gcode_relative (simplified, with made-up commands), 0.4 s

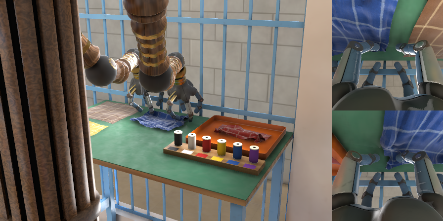R 820 54 18, 36 1 -93, 65 72 26, 70, tips 0 -44 179, 45 0 179, 0 45 179, -45 0 179. L 824 266 19, 36 0 -93, -67 70 -26, 70, tips 0 45 179, 45 0 179, 0 -45 179, -44 0 179. Base. Camera -643 -750 618, 80 50 -33, 52 -85 -2

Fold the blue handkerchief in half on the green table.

T1 G91 G1 X-6.9 Y-8.0 Z17.7 A-0.2 B5.8 C-0.4 S70.0
T2 G91 G1 X-6.2 Y4.9 Z17.4 A-0.2 B5.6 C0.0 S69.9
